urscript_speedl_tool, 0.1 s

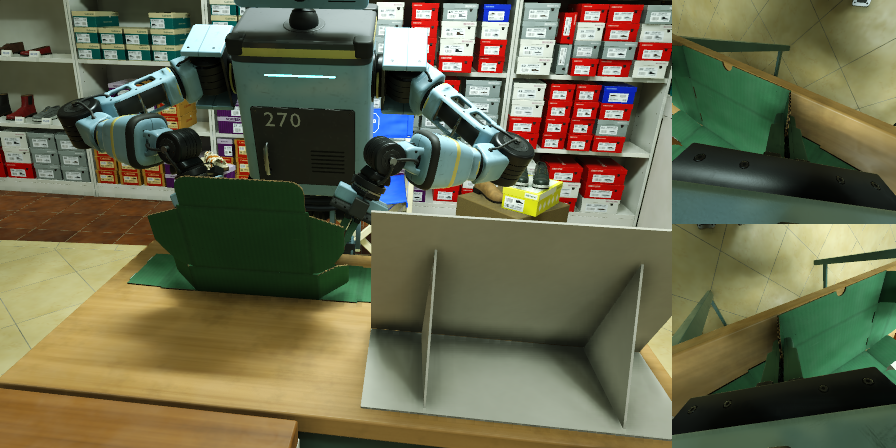R -243 461 1063, 38 89 -23, 90 -41 -10, 2. L 13 460 1031, -43 89 -13, 90 42 -11, 2. Base. Camera 494, 1 37 93, 100 -2 0

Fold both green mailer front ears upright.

speedl(in_tool([-0.024, -0.001, -0.002, -0.05, 0.51, 0.26]), a=5) # right
rq_move(255) # right
speedl(in_tool([-0.022, -0.002, -0.004, 0.03, 0.51, -0.29]), a=5) # left
rq_move(255) # left
set_base([0.000, 0.000, 0.00])
